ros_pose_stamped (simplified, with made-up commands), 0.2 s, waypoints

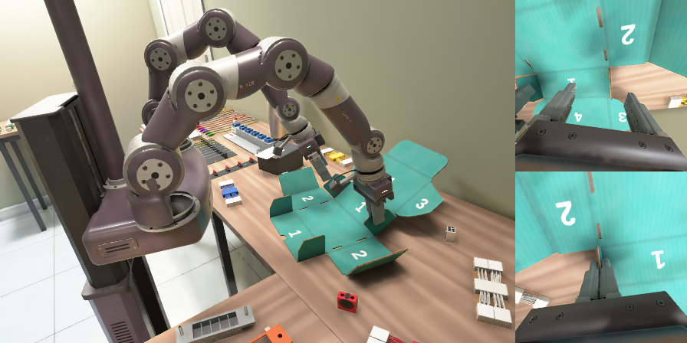R 549 -136 944, 16 2 -99, -13 99 0, 7. L 491 72 1000, 41 -12 -90, 25 97 -1, 81. Base. Camera 173 -792 1461, 12 89 -44, 97 -20 -13
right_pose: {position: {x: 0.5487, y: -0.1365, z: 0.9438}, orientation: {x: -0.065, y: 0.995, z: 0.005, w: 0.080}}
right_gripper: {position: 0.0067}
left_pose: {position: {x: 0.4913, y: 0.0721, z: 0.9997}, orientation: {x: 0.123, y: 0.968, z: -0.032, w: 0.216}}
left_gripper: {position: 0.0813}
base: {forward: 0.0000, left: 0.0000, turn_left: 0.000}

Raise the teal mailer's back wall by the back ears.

right_pose: {position: {x: 0.5402, y: -0.1384, z: 0.9422}, orientation: {x: -0.065, y: 0.986, z: 0.006, w: 0.154}}
right_gripper: {position: 0.0000}
left_pose: {position: {x: 0.4819, y: 0.0769, z: 1.0036}, orientation: {x: 0.236, y: 0.956, z: -0.023, w: 0.172}}
left_gripper: {position: 0.0940}
